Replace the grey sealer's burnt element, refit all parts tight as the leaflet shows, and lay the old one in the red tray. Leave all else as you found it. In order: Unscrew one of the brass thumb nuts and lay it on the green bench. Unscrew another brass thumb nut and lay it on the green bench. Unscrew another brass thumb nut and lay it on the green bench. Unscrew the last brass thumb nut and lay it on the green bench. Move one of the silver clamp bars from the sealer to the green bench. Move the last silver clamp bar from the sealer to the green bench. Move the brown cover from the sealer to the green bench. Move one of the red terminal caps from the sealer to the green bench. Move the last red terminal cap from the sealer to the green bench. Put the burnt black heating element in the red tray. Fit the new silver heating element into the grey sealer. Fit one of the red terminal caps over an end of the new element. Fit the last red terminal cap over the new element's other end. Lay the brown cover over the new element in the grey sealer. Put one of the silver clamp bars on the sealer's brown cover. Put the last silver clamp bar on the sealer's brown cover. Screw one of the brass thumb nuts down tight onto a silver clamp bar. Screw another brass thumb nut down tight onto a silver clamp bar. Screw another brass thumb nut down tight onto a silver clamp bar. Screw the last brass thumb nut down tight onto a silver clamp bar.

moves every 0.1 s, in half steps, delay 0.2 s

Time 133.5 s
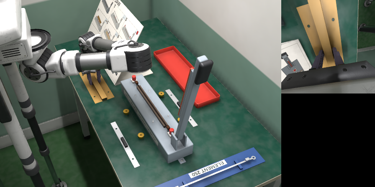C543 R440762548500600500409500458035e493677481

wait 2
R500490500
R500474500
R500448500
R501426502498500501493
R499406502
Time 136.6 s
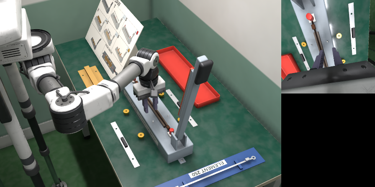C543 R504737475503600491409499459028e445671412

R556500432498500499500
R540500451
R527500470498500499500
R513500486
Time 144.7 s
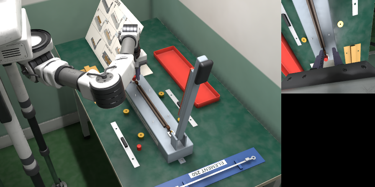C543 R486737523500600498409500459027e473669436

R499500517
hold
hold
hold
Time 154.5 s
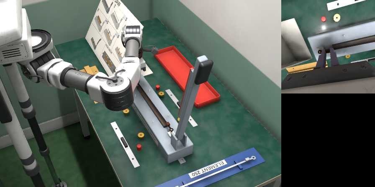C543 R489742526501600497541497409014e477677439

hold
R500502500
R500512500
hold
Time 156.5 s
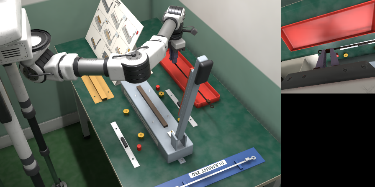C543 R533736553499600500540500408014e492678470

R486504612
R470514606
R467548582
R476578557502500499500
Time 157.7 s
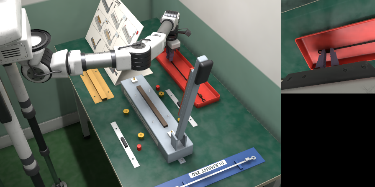C543 R530760585499600502540502409014e494691502

hold
R500502500
R500504500
hold
hold
R500500500500500500500
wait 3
R500502500500500500510
R500502500502500501500
hold
R500504500
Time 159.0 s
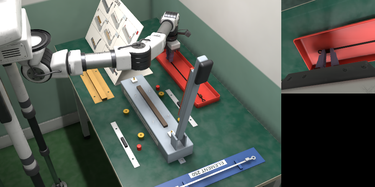C543 R530761585500600501540501409014e494692503

hold
hold
hold
hold
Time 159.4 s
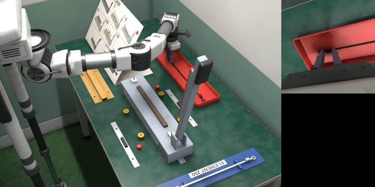C543 R530762585499600502540502408024e494692503

R500488500
R500472500
R500444500
R501422498500502500500
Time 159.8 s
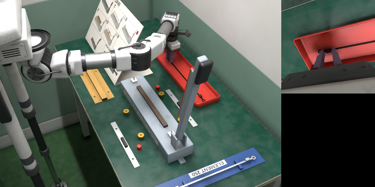C543 R530760585499600502540502409024e494692502

R506406486500506500500
R514406467500510500500
R528432436500518500500
R537464411499526502500
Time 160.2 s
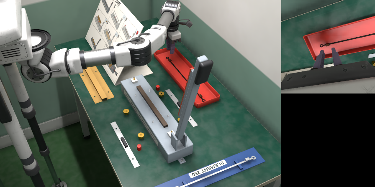C543 R531744583499600502538502408024e494684501

R538488394499532502500
R531498389500536500500
R515500385500542500500
R500500384500548500500
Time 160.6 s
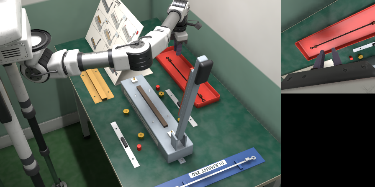C543 R538737565499600502520502402024e494679488

R482500386498554501500
R469500390498558501500
R457500394501560502500
R452500395501562502500
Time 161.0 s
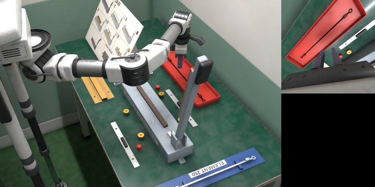C543 R537737541501600502485502401024e491678466

R448500396499562502500
R448500396498562501500
R448500396500562500500
R448498396501562502500
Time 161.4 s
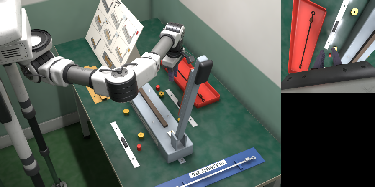C543 R527737520501600501445502417024e481675445

R448498396499560502500
R448500396499560502500
R448500396501562502500
R448500396501562502500
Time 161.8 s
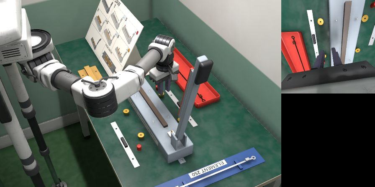C543 R516737499501600501415501447024e466672427

R448500396499562502500e402492440
R448500396499562502500e397494446
R448500396500562500500e394492455
R448500396500560500500e392492462
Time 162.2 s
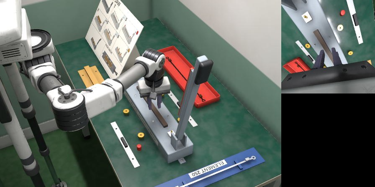C543 R505737478501600500401501489024e447669413

R451500393501560502500
R457500392501560502500
R468500388499560502500
R481500387498558501500
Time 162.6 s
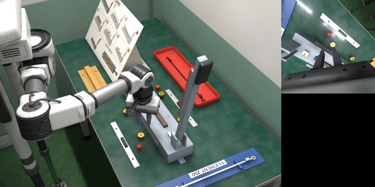C543 R495737456501600501405500532024e425668405

R495500385498554501500
R507500384500550500500
R519500384501546502500
R531502387501542502500
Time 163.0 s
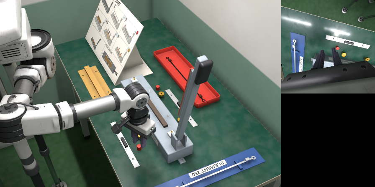C543 R491737434500600500425500566024e409667403

R542500392498538501500
R550500398498534501500
R568500416498530501500
R585504441498526499500
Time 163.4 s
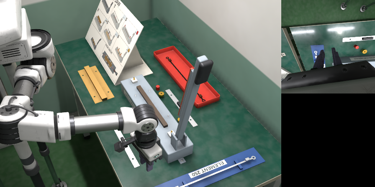C543 R498737411500600500448499585024e409669402

R597514483498516499500
R594528517
R570552528
R538570518
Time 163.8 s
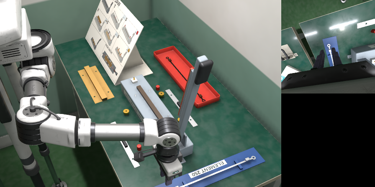C543 R515739401499600500462499592024e423671404

R513562509
R504542505
R501520502
hold
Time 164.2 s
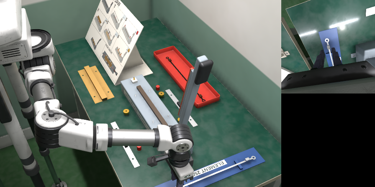C543 R522751404500600500462500592024e433678406

hold
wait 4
R501506502
R502516501
R502530501
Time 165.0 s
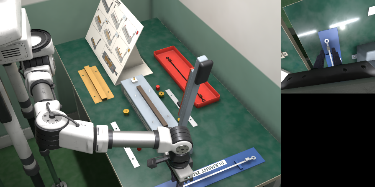C543 R522752404500600500461500592024e433679406

R502536499
R501532502
R501524502
R500512500
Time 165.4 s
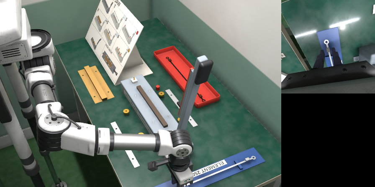C543 R522757405500600500461500592024e434682406

hold
hold
R500500500500502500483
hold
hold
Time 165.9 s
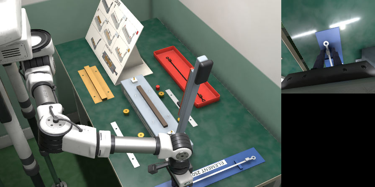C543 R522760405500600500461500592024e435683406

hold
hold
hold
R500500500500500500496
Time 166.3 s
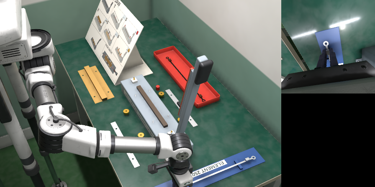C543 R522761405500600500462500593011e435683406

R500500500500500500504
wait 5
R500488500
R500472500
R500444500
R498424499
R484408494502504499500
R466408489502510499500
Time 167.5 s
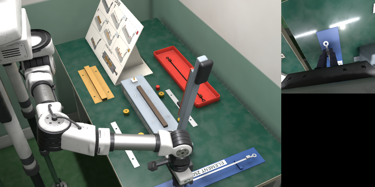C543 R522755405500600500462500593011e434680406

R437436484500520500500
R417470486501528502500
R419494500501534502500e426488488
R440498521502538499500
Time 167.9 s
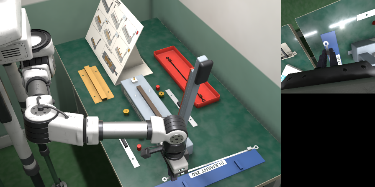C543 R515738403501600500469500595011e426671405

R460502541502538499500
R470500550500538500500
R473500553501540502500
R473500553501540502500
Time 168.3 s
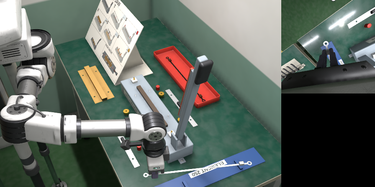C543 R502737406500600500494500600011e413668403

R473500553502540499500
R476498555502538499500
R476498555500538500500
R476500555500540500500
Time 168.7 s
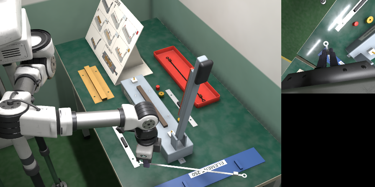C543 R497737417500600500522500598011e409664404

R475500557500540500500
R472500562502540499500e491486505
R471500575502538499500e495510497
R471500587502538501500e503514495
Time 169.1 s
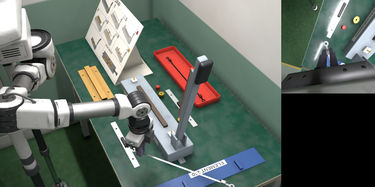C543 R491737428500600500548500588011e407660405

R472500599501534502500e519498501
R473500610501530502500e533488505
R476500615500524500500e546512500
R476500615502518499500e556520501
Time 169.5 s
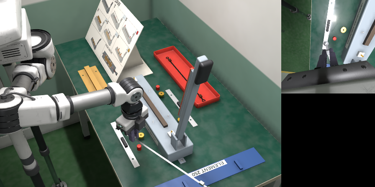C543 R486737445500600500569500572011e408660405

R479500616502516499500
R479498616501516502500
R479498616501516502500
R477500617502516499500e598504530
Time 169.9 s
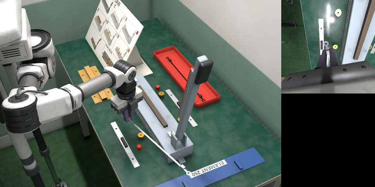C543 R481737469500600500579500562011e419661406

R476500615502516499500e608526536
R478500614500516500500e616518548
R481500616501516502500e618494571
R488500613500516500500
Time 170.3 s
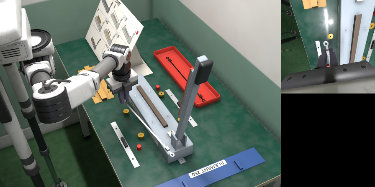C543 R476737492500600500585500552011e439660412

R517500605502514499500
R549500592502510499500
R570504570
R571508546
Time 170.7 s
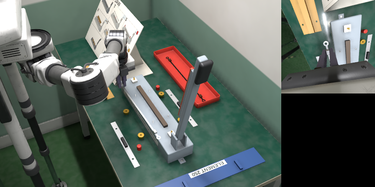C543 R475737515500600500590500543011e462658428

R550516523
R523522508
R504516501
hold
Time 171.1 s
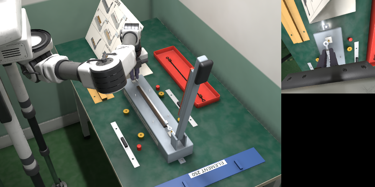C543 R488739525500600500591500541011e473660439

R500500500
hold
hold
hold
hold
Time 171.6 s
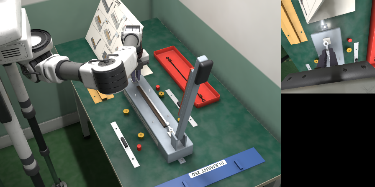C543 R489741526500600500591500541011e474661440

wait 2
R502508499
R504516501
R502520501
R502520501
R500520500
R500524500
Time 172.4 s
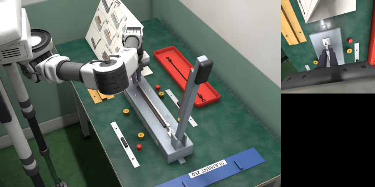C543 R489743526500600500591500541011e475662440

R500520500
hold
hold
R500514500
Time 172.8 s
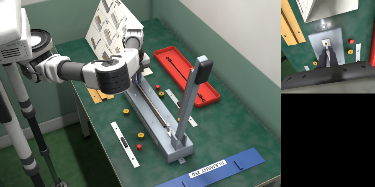C543 R489746526499600499591501541011e476663441

R500518500
hold
hold
R500516500503500497500
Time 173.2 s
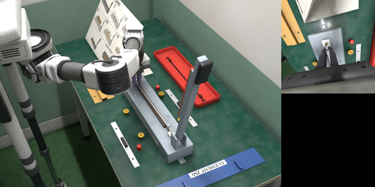C543 R489746526500600499591501541011e476664441

R500516500505500495500
R500516500506500492500
R500514500506500490500
hold
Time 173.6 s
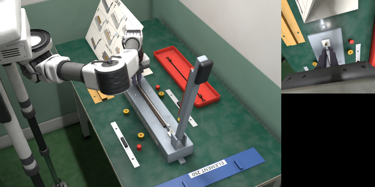C543 R489746526501600500591499542012e475663441

hold
hold
R498508499502500499510
R498502499
hold
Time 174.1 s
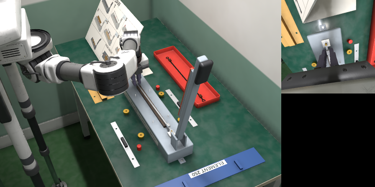C543 R489746526505600502591495542012e474663440

hold
R500500500
hold
hold
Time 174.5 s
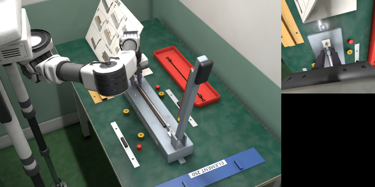C543 R489747526505600502591495542022e474663439

hold
R500488500
R501476498
R507458488498500499500
R515450471493500498503e477474484
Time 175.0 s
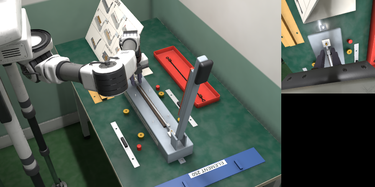C543 R489745526505600503591494541022e474663439

R527464440491502498500e464480469
R538486414489502499500e456492454
R546498400489500499500
R548502397489500497500e454516447
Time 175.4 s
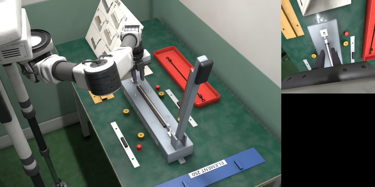C543 R493737517506600498591495541025e469658435

R545502396489500497500e459534449
R546502398489500497500e458526454
R546500398489500497500e460506468
R546500398489500497500
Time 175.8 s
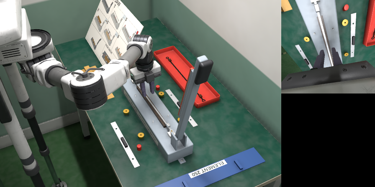C543 R502737497508599491591497541025e459661424

R546500398489500497500
R544502398489500497500
R540500408489500499500
R534500422491500498500
